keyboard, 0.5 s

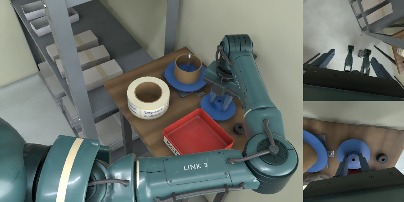R 206 678 538, 0 100 1, 78 0 -62, 31. L -428 443 598, 0 100 0, 99 0 -15, 110. Base. Camera 712, 1 78 62, 100 -1 0

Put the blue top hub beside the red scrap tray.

R> f1 z14
